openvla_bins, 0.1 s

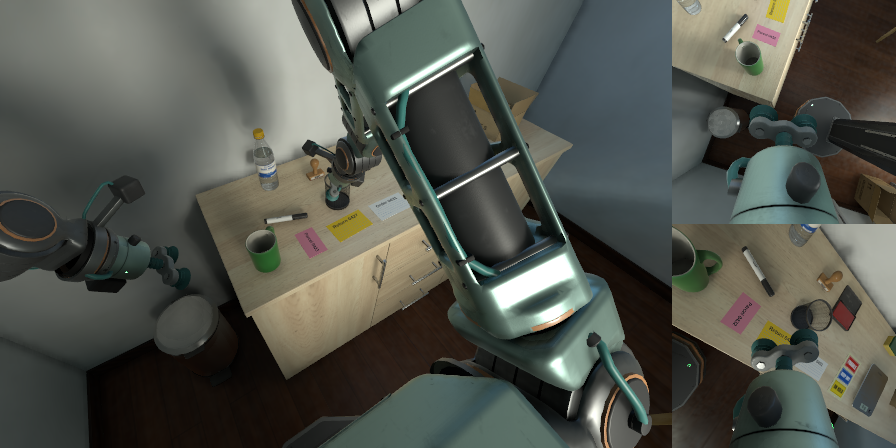R -6 -95 715, -25 19 95, 12 -97 23, 40. L -242 66 441, 37 28 89, 62 64 -46, 40. Camera 693, 0 -65 -76

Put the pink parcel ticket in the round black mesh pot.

118 135 142 122 130 116 255 128 128 128 128 128 128 255
